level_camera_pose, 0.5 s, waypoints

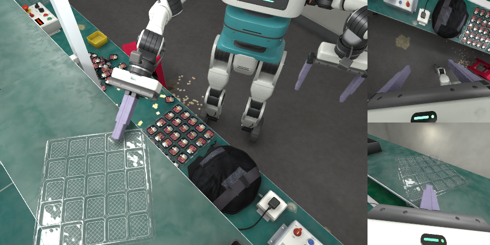R -172 632 367, -33 48 -81, -93 0 37, 0. L 438 686 560, 0 100 0, -94 0 35, 128. Camera 1086, 0 84 54, 100 0 0
R457658342467548419407500537000 L609671390500600500406500535128

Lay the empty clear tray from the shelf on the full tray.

R472658343462550422410500543000
